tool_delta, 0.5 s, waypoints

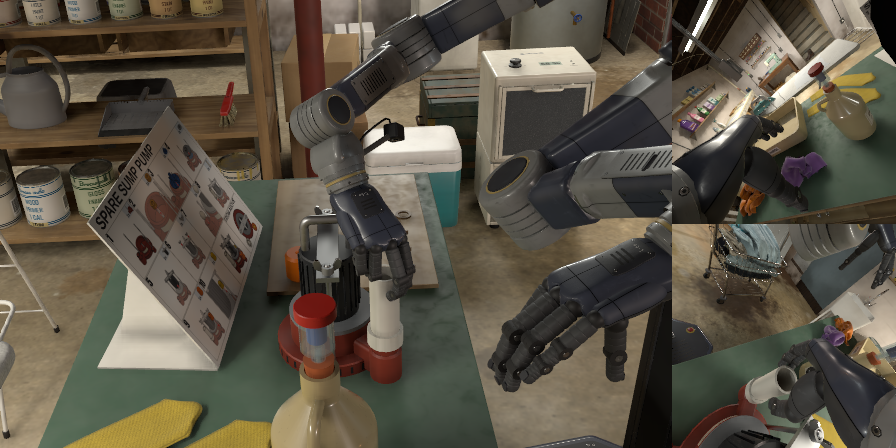R 36 617 882, 0 100 0, 54 0 -84, 47, tips 15 16 124, 24 77 126, 6 78 125, -10 41 65, -22 39 58. L 180 478 533, -24 96 -13, 95 26 17, 96, tips 15 12 123, 21 -106 124, 4 -106 125, -13 -107 122, -28 -104 102. Base. Camera 789, -2 51 86, 100 5 0

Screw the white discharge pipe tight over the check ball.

R500503499499500441488t501507500i500493500m500491500r500499501l501500501 L499500501 B500500500
